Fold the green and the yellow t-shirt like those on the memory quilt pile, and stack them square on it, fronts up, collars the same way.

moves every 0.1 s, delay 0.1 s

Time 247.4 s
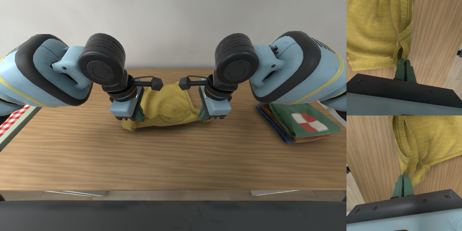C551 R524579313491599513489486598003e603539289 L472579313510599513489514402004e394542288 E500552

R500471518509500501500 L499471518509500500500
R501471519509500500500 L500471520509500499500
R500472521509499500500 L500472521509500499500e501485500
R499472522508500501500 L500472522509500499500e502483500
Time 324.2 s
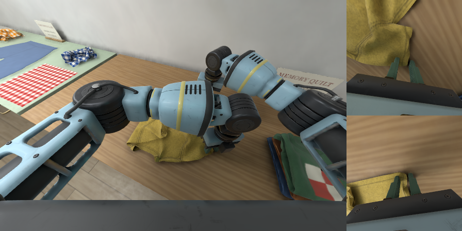C551 R541607364499599510592505461023e585557295 L535608293495600499598505520027e461550296 E500552

R500504500500500500497 L499504500500500500496
hold
R499504501499500500496 L498503500500500500495
L498503500
R499504501500500499496 L498503500500500499494
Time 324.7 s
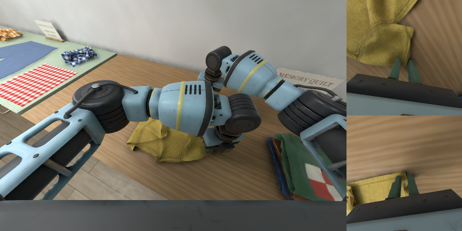C551 R540607364499599510592505461017e585557295 L534608293495600499598505520019e461550296 E500552

L497503500
R499504501500500500497 L497503500500500500497
R498504501499500500500 L497503500
R498504501499500499495 L497503500500500500495
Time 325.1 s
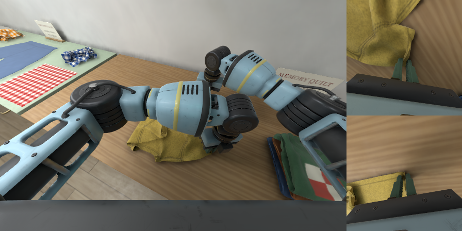C551 R540607365499599510592505461010e584556296 L533608293495600499598505520011e459550297 E500552

R497504501500500499495 L496503499500500500495
R498504501500500500500 L496503499
R498504501
hold
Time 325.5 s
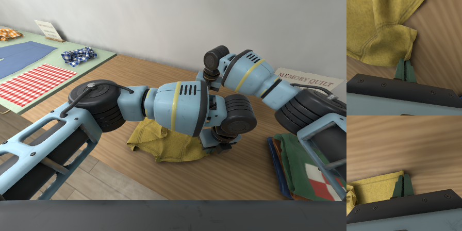C551 R539607365499599510592505461003e583556296 L532608292495600500598505520004e458550297 E500552

hold
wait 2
R500503500500502500500 L499501501501501500500
R499502500500503500500 L499497501501502500500
R499499501500502499500 L498490501501504499500
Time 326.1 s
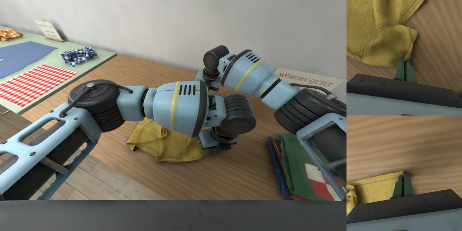C551 R538607365499599510591505459003e583556296 L532608292495600501598504519004e458550297 E500552

R499496501500501498500 L497483501500505498500
R499494501501501497500 L496479502499507497500
R498492501501500497500 L495476503498508497500
R497491501501500497500 L492476504498508497500
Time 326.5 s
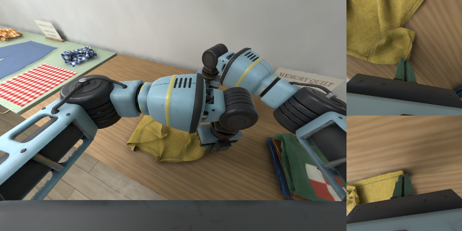C551 R538605365503599511591502458003e581555296 L531600293499600500600501510003e454546298 E500552

R496491502501500497500 L490476504498508497500
R495492502500500497500 L489478505499508497500
R495493502500500497500 L488479506499508497500
R495493502501500497500 L486480507499507497500e479490503
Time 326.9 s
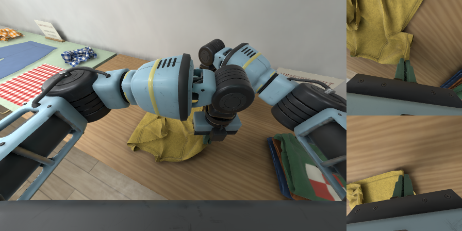C551 R536602366507599512591498458003e578552297 L526590295503600498600496498003e447543300 E500552

R495493503501501497500 L484481507499508496500
R494494503501501497500 L482483508499508496500
R493494503501500497500 L481484509499508497500
R494495503501500497500 L481486509499508497500
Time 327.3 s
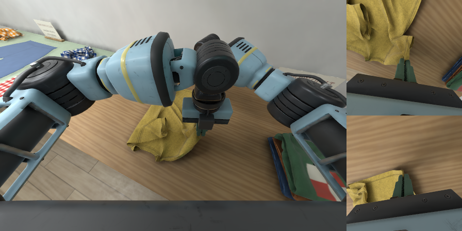C551 R534598367511598513590495457003e573550298 L519581298509600496599491486003e437539300 E500552

R493496503501500497500 L481488509499508497500
R493497503 L479490510499507496500
R492497503501500497500 L478492510499508496500
R492498504501500497500 L478494510499508496500
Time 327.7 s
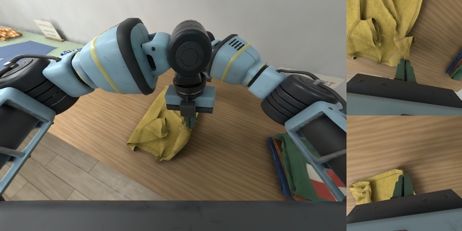C551 R531596368515598514590492457003e568548299 L510576302514599493596485475003e427540300 E500552

R492498504501500497500 L478496510500508497500
R493499504501500497500 L478498510500507497500
R492500503501500497500 L478500510500507496500e475503494
R493501503501500497500 L478502510500508496500
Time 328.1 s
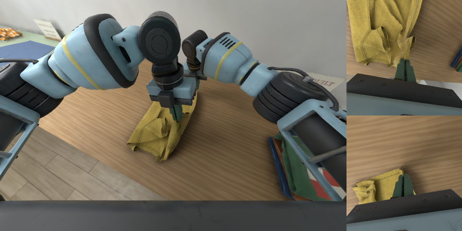C551 R528596370519597515590489457003e563547299 L502574306518598491592481465003e419541298 E500552

R493501503500500497500 L479504510500508496500
R493503503500500497500 L480507510500508496500
R493502504501500497500 L480508510500507496500
R494503503501500497500 L480510509500507496500
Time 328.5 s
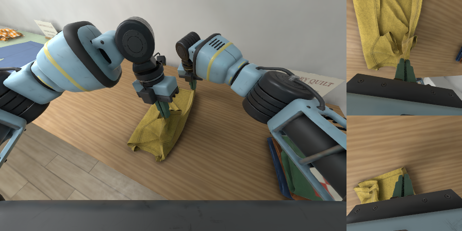C551 R524597371524596516589485457003e554547299 L491577311523597489585474453003e407546295 E500552

R494504503501500497500 L482511509501507496500
R495505503501500497500 L483514508501508496500
R495505502501500497500 L484515507501508496500
R495506502501501497500 L486516507501507496500
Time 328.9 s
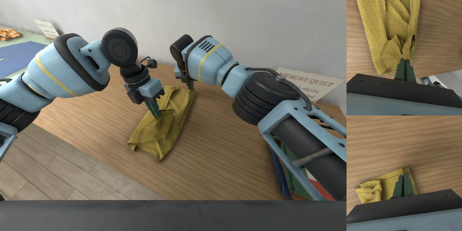C551 R522599373528595517588482457003e549547298 L484582314527595487578470445003e401550292 E500552

R496507502501501497500 L488517506501507496500
R496507502501500497500 L489519505501507495500
R497507502501500497500 L491520504501507495500
R498506501501500497500 L492521504501507496500
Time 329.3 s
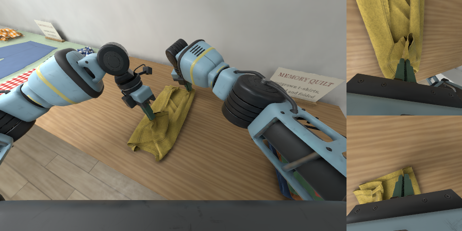C551 R520601373532593518587479456003e542547297 L479589317532594485569466436003e396556288 E500552

R499506500501500497500 L494520503501507496500e494509494
R499507500501500498500 L496519502501507496500e494508494
R499506500501500498500 L498517501501506496500
R499504500500500498500 L499512500501504497500
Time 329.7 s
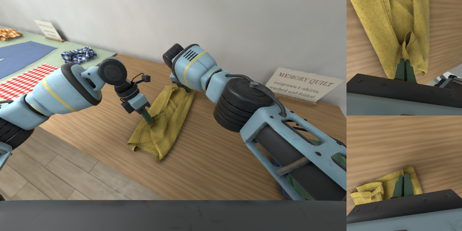C551 R520605374536591520586476455003e536549295 L476599318537591482559462428003e393562285 E500552

R500503500 L500507500
L500503500
hold
hold
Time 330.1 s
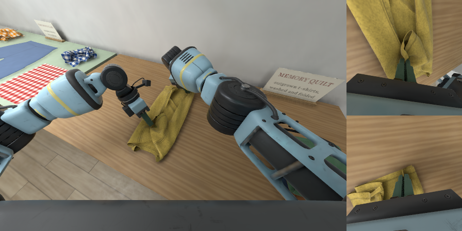C551 R519606374537591520586474455003e533549294 L475602318538591482556462427003e392563284 E500552

hold
L500499499
L500498498500499500500
L500497496500497500500
L500496494500496500500
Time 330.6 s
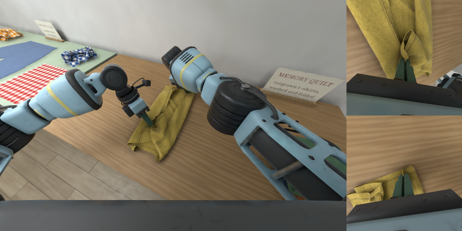C551 R519606374537591519586474455003e533549294 L475602318538591482557462427003e392563284 E500552

L500498493500495500500
L500499492500495500500
L500500492500495500500
L500501492500495500500
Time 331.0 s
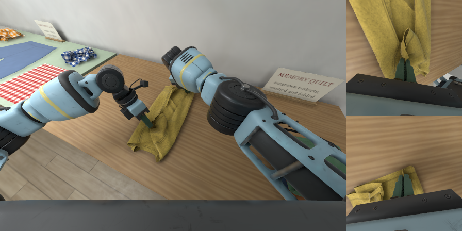C551 R519606374537591520586474455003e533549294 L476600315539591486562462431003e389563282 E500552

L500502494499496500500
L500501496
L500501499500499500500
L500500500
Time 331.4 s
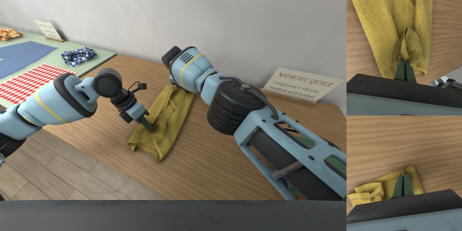C551 R519606374537591519586474455003e533549294 L476601312540591487565462435003e388563281 E500552

hold
hold
hold
R498499502502499502511 L497499502500500500511
R496498503505499505521 L495497505500500500521
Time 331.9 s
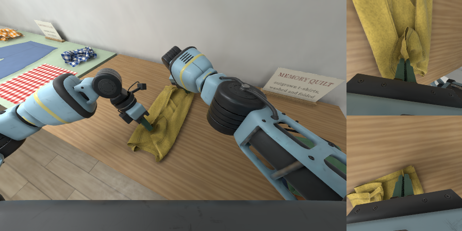C551 R519605374537591520586475455003e536549295 L475601312540591487566462435003e388563281 E500552

R497498502506499506500 L495497506
R496498502505498506507 L495497506500500500510
R495496502504498505500 L495496506
R495495500505498505500 L496495505
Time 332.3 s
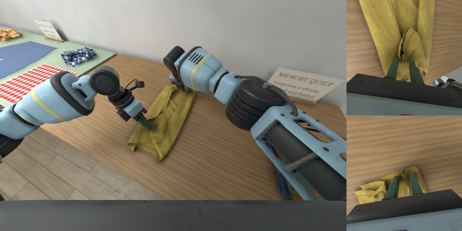C551 R517604375529592528589486456028e549551298 L473600315540591487566462435028e387562281 E500552

R497492498504498504500 L498492502500501500500
R499488496501498502500e514493502 L500488499
R500480493499496500500e514488502 L500481497501502501500
R500472489499492500500e520486503 L500473495502504501500
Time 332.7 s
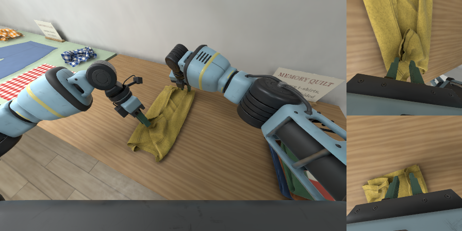C551 R516600374524592532590491458028e557548299 L472595315540591487565462434028e387560282 E500552

R502474484498489500500 L501476493503505501500
R504482481498487499500 L502485492503506502500
R506490477497486499500 L501494491503506502500
R509491475497485499500 L501496491503507502500
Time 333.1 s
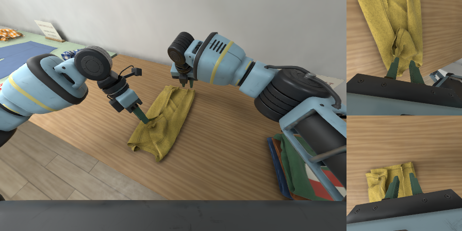C551 R517590366519592534596489475028e569545299 L473586313537592488560467428028e388556283 E500552

R512492472497485499500 L500496491503507502500
R513493470497485499500 L501496491503507502500
R514494469497485499500e535496492 L500497491504506502500
R514495469497485499500 L500498490504506502500e498493500
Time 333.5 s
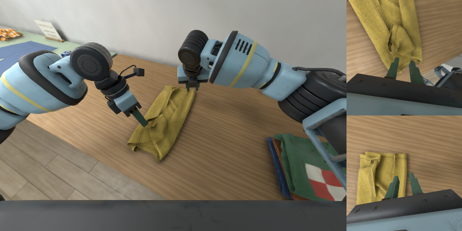C551 R522587354512593534599488498028e585545297 L473585309533594489553472420028e388554283 E500552

R514496468497485499500 L500498490503507502500e500494501
R513497468497484499500 L501498490503507502500
R512498469497484498500 L501499491503507502500
R510498470497485499500 L501499491503507502500
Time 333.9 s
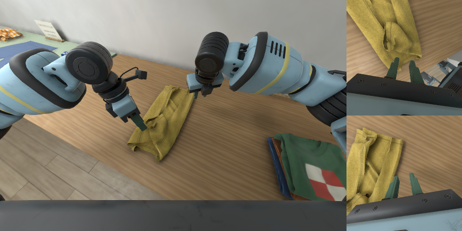C551 R528585340506594534597486522028e597544292 L473584304529595491546478414028e388553284 E500552

R506499471497485499500 L501499491503506502500
R502500473497485499503 L501500491503506502503
R499500475497485499500 L501501491503506502500
R498500477497485499500 L502501491503506501500
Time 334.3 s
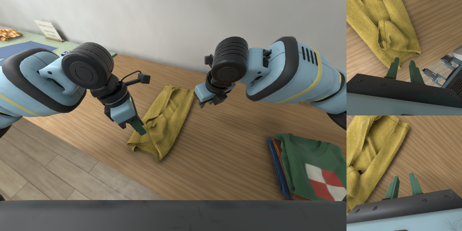C551 R531584327500595531589486543031e604545288 L474584300525596493538483409031e389552284 E500552

R497501477498485499500 L502500491503506501500
R496501477498485499500 L502500491503506502500
R496501478497485499500 L502500491503505502500
R496501478497485499500e505497497 L502501492503505501500
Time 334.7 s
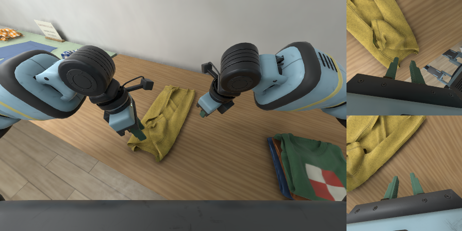C551 R529584318495596528578486561031e607545287 L474584297523597495531488406031e389552285 E500552

R495500477498484499500 L502501492502506501500
R495500477498484498500 L503500491502506502500
R495501478497485499500 L503500491503505502500
R495501478497485499500 L503501492503505502500
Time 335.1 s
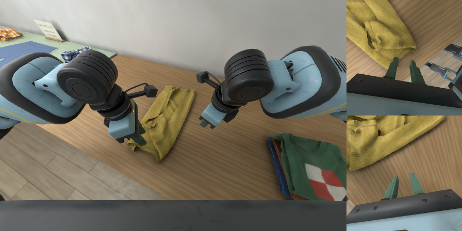C551 R527585309491597523561487578031e608545286 L476584293521598497523492403031e391551286 E500552

R495501478497485499500 L503501492503506502500
R494501478497485499500 L503501492503506501500
R494501478498485499500 L503502492503505501500
R493501478498485499500 L504502491502505502500
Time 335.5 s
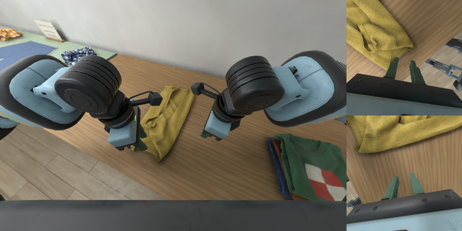C551 R525585298488598516539490592031e608546286 L477585289518598501514498401031e393551288 E500552

R493502479498485499500 L504502492502506502500
R493502479497485499500 L504502492503506501500
R492502479497485499500 L503503492503505501500
R492502480498485499500e492498505 L503503492502505502500
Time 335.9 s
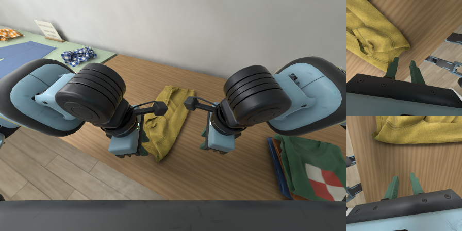C551 R522586288486599510517492598031e605546288 L479585285516599503505503400031e396551289 E500552

R494502484498488499500 L503503494502504501500
R496501490498492499500 L503502496502503501500
R497501495
R499501498500499500500 L500500499
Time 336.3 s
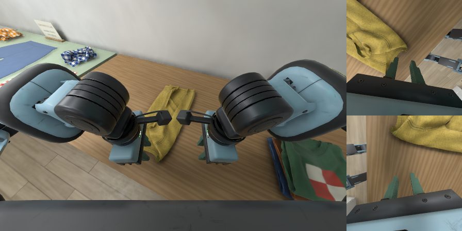C551 R520586282486599506502495600031e603545289 L480586283514599505500505400031e398551290 E500552

hold
hold
hold
B500501499
B501505496
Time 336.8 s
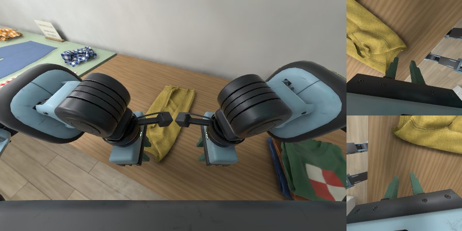C551 R519586282486599506501495600031e602546289 L480586283514599505500505400031e398551290 E500552

L500500500 B501510491
B502515487
B502519483
B503523480
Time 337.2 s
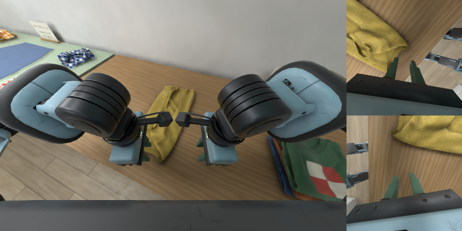C551 R519586282486599506501495600031e602546289 L480586283514599505500505400031e398551291 E500552

B504526476
B504529474
B504532472
B505535469
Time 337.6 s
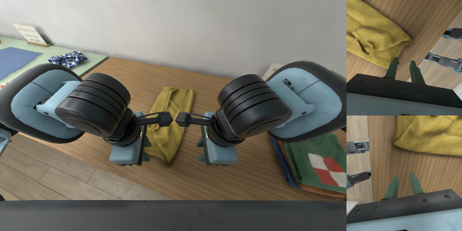C551 R519586282486599506501495600031e602546289 L480586283514599505500505400031e398551291 E500552

B505536467
B505537467
B506537467
B506537467
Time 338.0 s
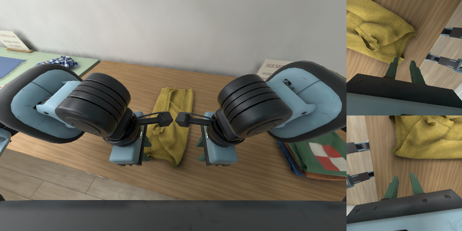C551 R519586282486599506501494600031e603546290 L480586283514599505500505400031e399551289 E500552

B505536468
B504534470
B504532472
B504529474
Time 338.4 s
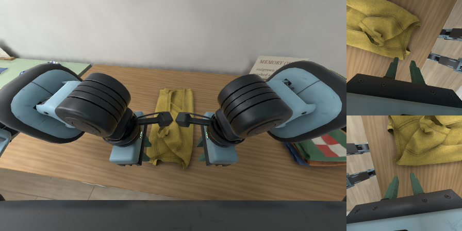C551 R519586282486599506501494600031e603546290 L480586283514599505500505400031e399551289 E500552

B504526476
B503522480
B502518484
B502514488
